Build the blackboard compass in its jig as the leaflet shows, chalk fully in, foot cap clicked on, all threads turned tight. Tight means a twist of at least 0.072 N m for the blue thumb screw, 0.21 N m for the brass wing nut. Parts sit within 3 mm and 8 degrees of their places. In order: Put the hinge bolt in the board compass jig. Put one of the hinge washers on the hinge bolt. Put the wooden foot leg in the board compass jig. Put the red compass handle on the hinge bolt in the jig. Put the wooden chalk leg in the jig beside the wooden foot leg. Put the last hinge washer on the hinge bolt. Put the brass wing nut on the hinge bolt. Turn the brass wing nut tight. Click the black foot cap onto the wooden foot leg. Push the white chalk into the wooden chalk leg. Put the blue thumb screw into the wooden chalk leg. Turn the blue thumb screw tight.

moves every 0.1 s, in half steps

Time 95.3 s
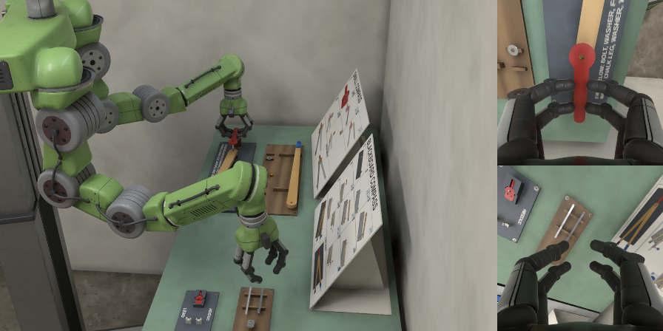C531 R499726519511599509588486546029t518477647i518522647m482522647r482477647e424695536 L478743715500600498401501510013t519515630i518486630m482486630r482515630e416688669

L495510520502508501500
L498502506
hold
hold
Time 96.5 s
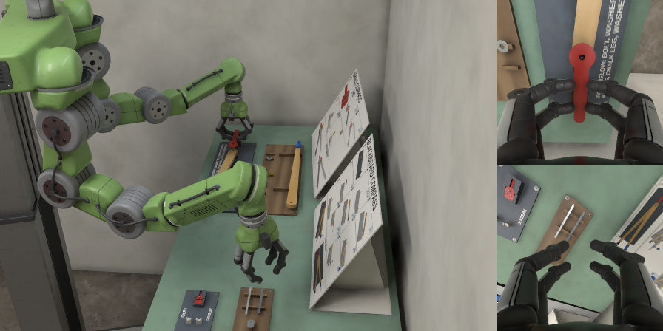C531 R499726519511599509588486546029t518477647i518522647m482522647r482477647e424695536 L478746716499600501401499512013t519515630i518486630m482486630r482515630e417690670

L498514499
L498516499
L498518499
L498518499
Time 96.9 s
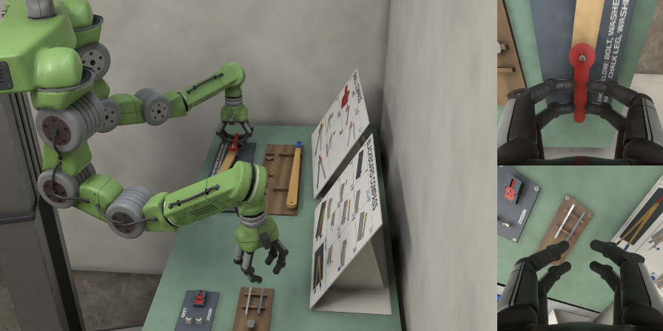C531 R499726519511599509588486546029t518477647i518522647m482522647r482477647e424695536 L478749717499600501401499512013t519515630i518486630m482486630r482515630e417691670

L498514499
hold
Lt500491495i500518489m500516492r500482489
hold
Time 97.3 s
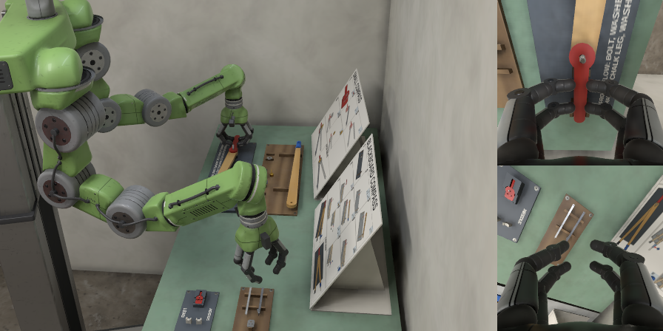C531 R499726519511599509588486546029t518477647i518522647m482522647r482477647e424695536 L478751717499600501401499512013t519515630i518486630m482486630r482515630e417692670

hold
L498500499
Lt500493496i500514492m500512493r500486492
Lt500498499i500505498m500505498r500495498
Lt500501500i500499500m500499500r500501500
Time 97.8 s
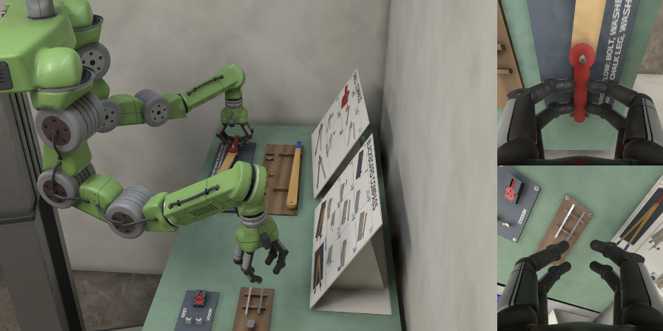C531 R498726519511599509588486546029t518477647i518522647m482522647r482477647e424695536 L478751717499600501401499512013t519515630i518486630m482486630r482515630e417692670

Lt500502500
Lt500502500i500498500m500498500r500502500
Lt500502500i500497500m500497500r500502500
Lt500506500i500493500m500493500r500506500
Li500493500m500492500r500507500
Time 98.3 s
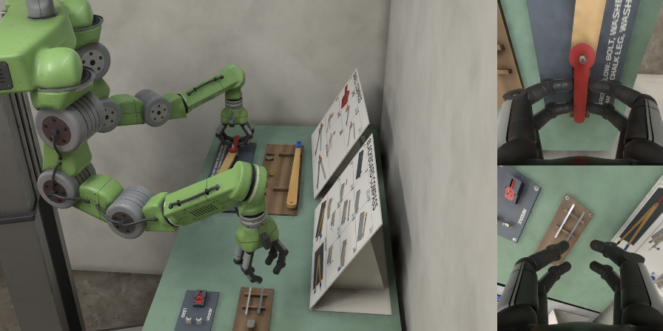C531 R499726519511599509588486546029t518477647i518522647m482522647r482477647e424695536 L478751717499600501401499512023t519520630i518481630m482481630r482519630e417692670

Lm500494500r500505500
Lm500498500
hold
hold
L498494499
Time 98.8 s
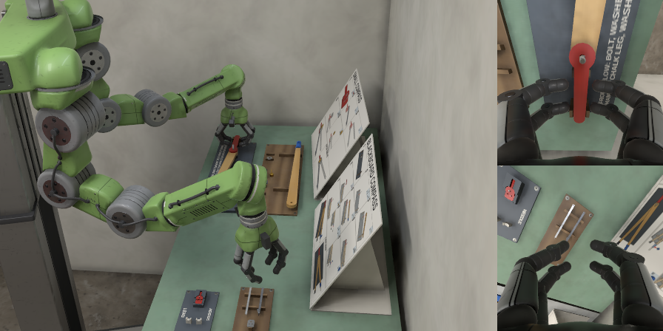C531 R499726519511599509588486546029t518477647i518522647m482522647r482477647e424695536 L478751717499600501401499512030t519523630i518477630m482477630r482523630e417692670

L498480499
L501462498
L511448487
L527446471
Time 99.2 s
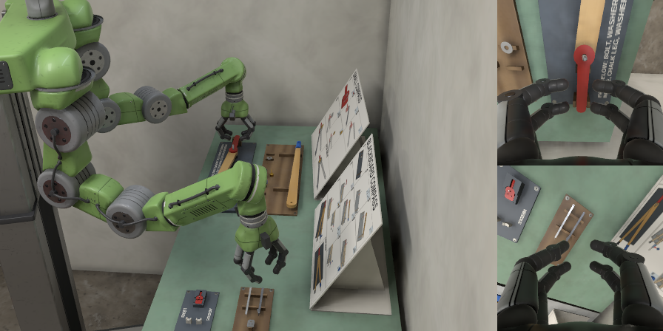C531 R498726519511599509588486546029t518477647i518522647m482522647r482477647e424695536 L480744715499600501401499512030t519523630i518477630m482477630r482523630e417689670

L550462447
L569484429
L579498419
L579500417
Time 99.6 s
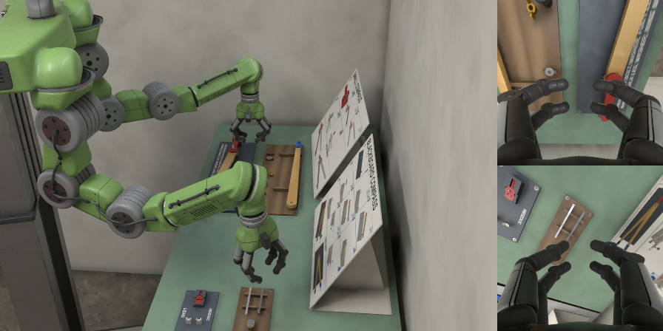C531 R499726519511599509588486546029t518477647i518522647m482522647r482477647e424695536 L494741701499600501401499512030t519523630i518477630m482477630r482523630e425685666

L577498417
L577498417499502497500
L579498417
L579498417
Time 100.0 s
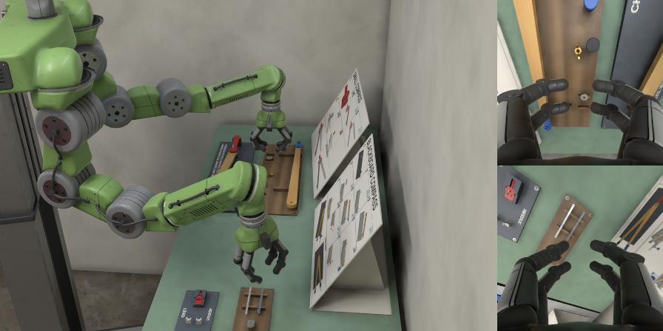C531 R498726519511599509588486546029t518477647i518522647m482522647r482477647e424695536 L510741684499600501401499512030t519523630i518477630m482477630r482523630e436680661

L579498417
L576502420
L559520438
L540540457
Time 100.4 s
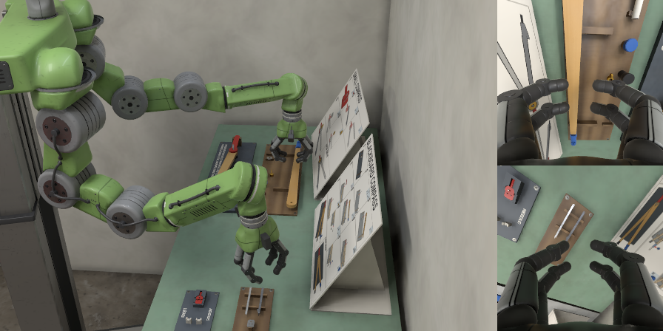C531 R499726519511599509588486546029t518477647i518522647m482522647r482477647e424695536 L524742670499600500401499512030t519523630i518477630m482477630r482523630e449673655

L518550479
L506544494
L497528501
hold
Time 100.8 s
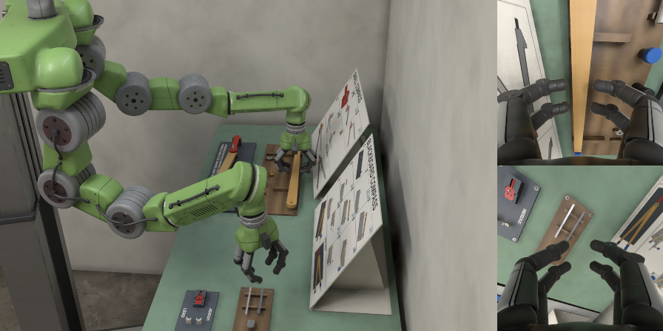C531 R499726519511599509588486546029t518477647i518522647m482522647r482477647e424695536 L527751667499600500401499512030t519523630i518477630m482477630r482523630e452675654

hold
hold
L497498501
hold
L497504501
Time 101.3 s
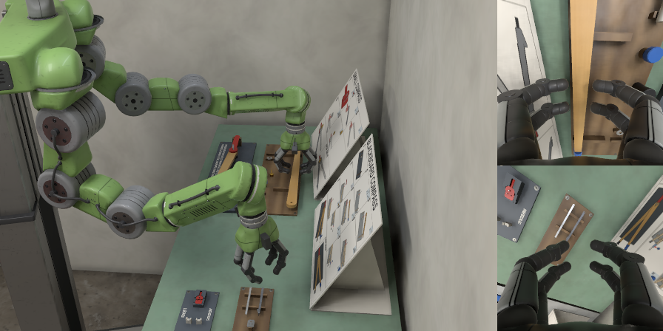C531 R499726519511599509588486546029t518477647i518522647m482522647r482477647e424695536 L527751667500600500401500512030t519523630i518477630m482477630r482523630e452675654

L497516501
L497522501
L497522501
L497516501
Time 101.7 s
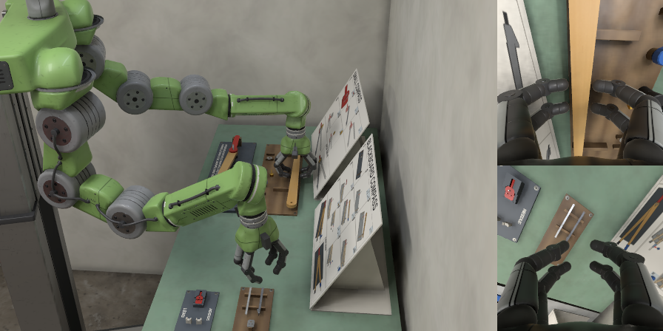C531 R499726519511599509588486546029t518477647i518522647m482522647r482477647e424695536 L527756667499600500401499512030t519523630i518477630m482477630r482523630e452676654

hold
L496500499
hold
hold
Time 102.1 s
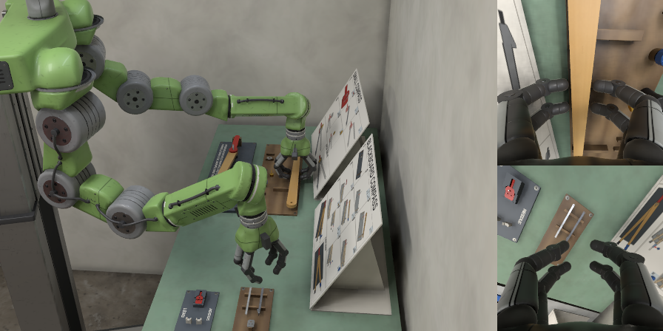C531 R499726519511599509588486546029t518477647i518522647m482522647r482477647e424695536 L527756667500600500401500512030t519523630i518477630m482477630r482523630e453676654

Lt500494500i500505500m500504500r500495500
hold
Lm500504500
Lt500500501i500505500m500504500r500495500
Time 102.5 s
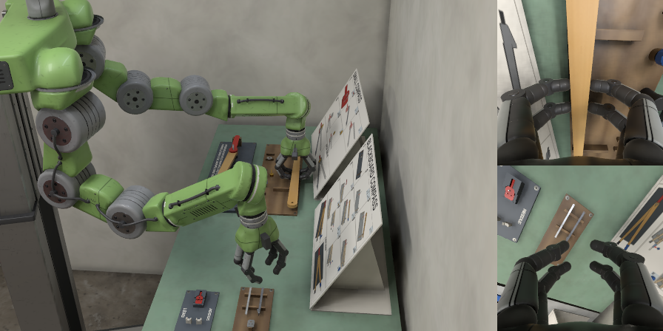C531 R499726519511599509588486546029t518477647i518522647m482522647r482477647e424695536 L527756667500600500401500512021t519518630i518481631m482481630r482518631e453676654

Lt500503500i500499500m500504500r500495500
Lt500502500i500501500m500500501r500499500
Lt500495497i500510495m500509496r500491495
Lt500488494i500520489m500518490r500482489
Lt500484491i500525484m500524484r500476484
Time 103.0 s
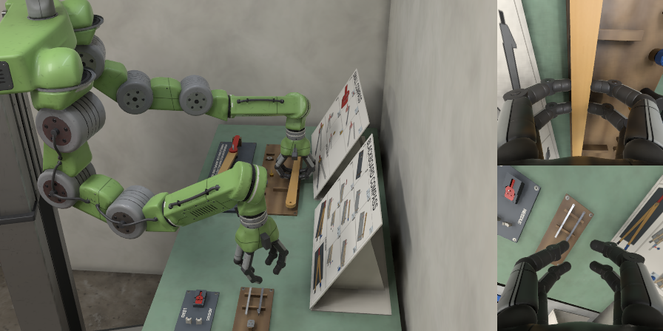C531 R499726519511599509588486546029t518477647i518522647m482522647r482477647e424695536 L527756667500600500401500512019t519518630i518483630m482483630r482517630e453676654

Li500522486
Lm500521487
hold
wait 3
L496496499
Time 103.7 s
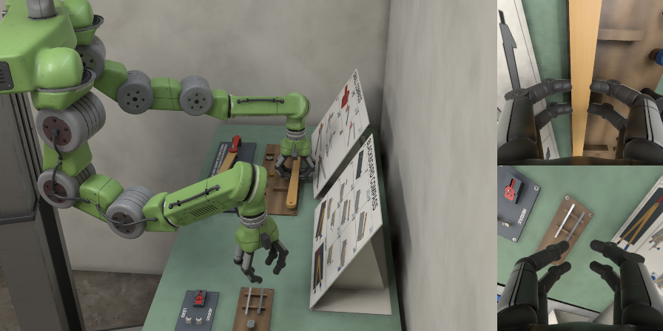C531 R499726519511599509588486546029t518477647i518522647m482522647r482477647e424695536 L527756667500600500401500512018t519517629i518484629m482484629r482516629e453676654

hold
hold
hold
L496490501
L496482501e502500501
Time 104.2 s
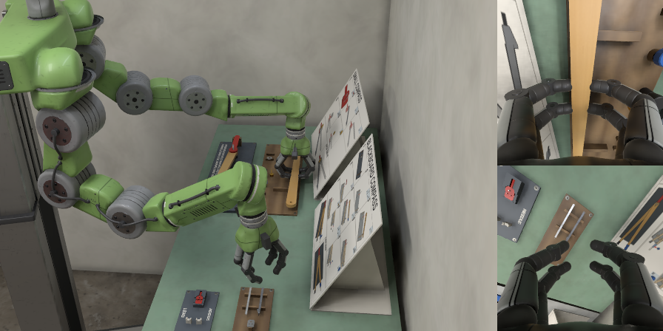C531 R499726519511599509588486546029t518477647i518522647m482522647r482477647e424695536 L527755667500600500401500512018t519517629i518484629m482484629r482516629e452676654

L496466501e500498500
L496454499
L490438499498504499500
L475436500499508502500
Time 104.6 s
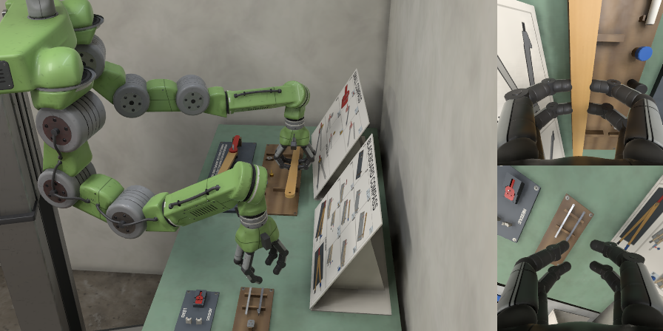C531 R499726519511599509588486546029t518477647i518522647m482522647r482477647e424695536 L526745667500600500401500514017t519517629i518484629m482484629r482516629e450676654

L443452499499518502500
L410476497499530502500
L385496496499538502500
L378498498499542502500
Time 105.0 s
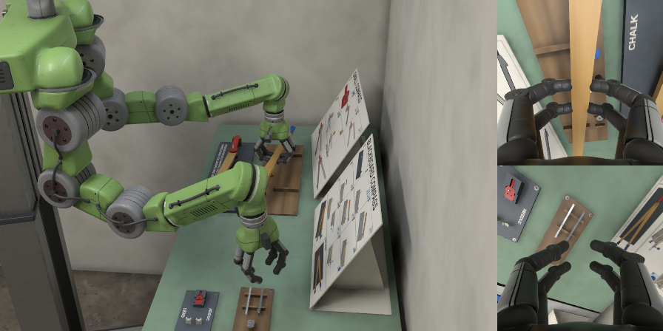C531 R499726519511599509588486546029t518477647i518522647m482522647r482477647e424695536 L508741666501600500406501535017t519517629i518484629m482484629r482516629e434682652

L380500497499542502500
L389500496499544504500e409536488
L410502497499550504500
L434502496499558504500
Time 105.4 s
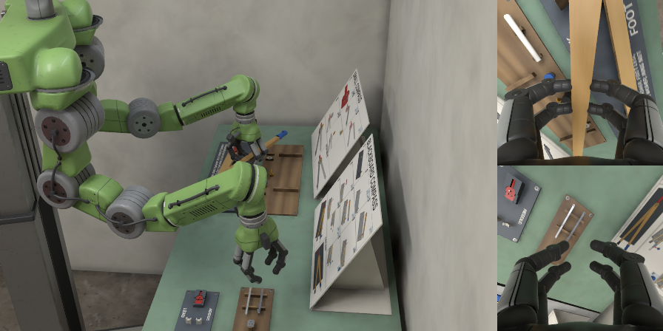C531 R498726519511599509588486546029t518477647i518522647m482522647r482477647e424695535 L487740665501600500423501564017t519517629i518484629m482484629r482516629e414691650

L456500498501560504500
L467502497501562504500
L476500496499562502500
L478500497497560501500
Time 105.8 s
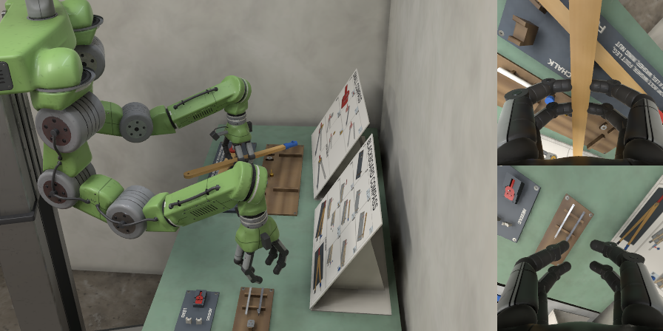C531 R499726519511599509588486546029t518477647i518522647m482522647r482477647e424695536 L482740665500600500458500591017t519517629i518484629m482484629r482516629e408693648

L482498498499560502500
L484500497500560500500t500486491m500520489
L489500496500562500500
L491500495499560502500
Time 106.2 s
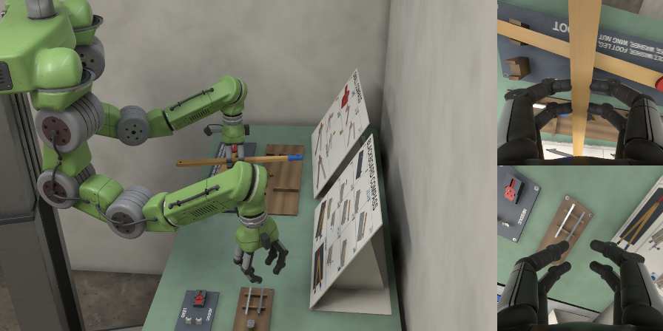C531 R498726519511599509588486546029t518477647i518522647m482522647r482477647e424695536 L479741664499600500500500600017t519517628i518484629m482484629r482516629e406696648

L493498496499560502500
L492498497498560499500
L492498497498560499500
L492498497500560500500
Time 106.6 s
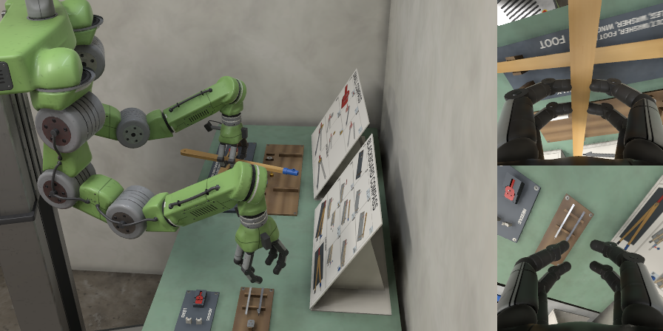C531 R499726519511599509588486546029t518477647i518522647m482522647r482477647e424695536 L478741663499600499537501593017t519517628i518484629m482484629r482516629e405697648

L493498496500558500500
L495500496498558499500
L495500496498556499500
L495498496500554500500e498500499
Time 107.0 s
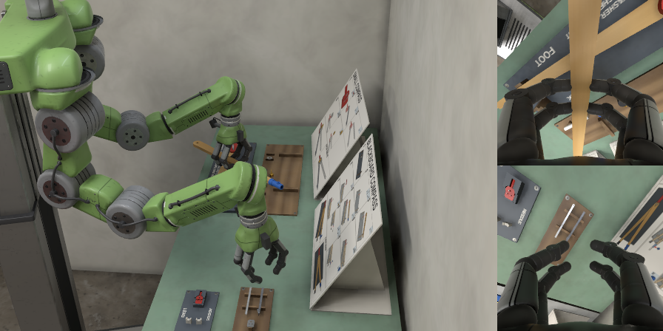C531 R499726519511599509588486546029t518477647i518522647m482522647r482477647e424695536 L477741662499600499575501567017t519517628i518484629m482484629r482516629e405699648

L494498498500554500500
Re502502501 L494500498500554500500e494494498
L494500498498552499500
L495500496498550499500
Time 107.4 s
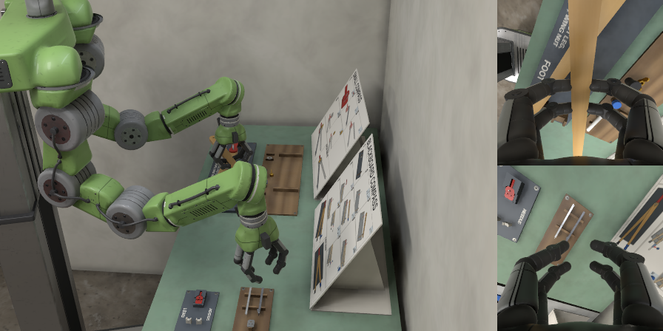C531 R499726519511599509588486546029t518477647i518522647m482522647r482477647e425695536 L476741662499600499594501534017t519517628i518484629m482484629r482516629e404699647

L495500496500548500500
L495500496501546498500
L494506498501540498500
L494512498498532499500
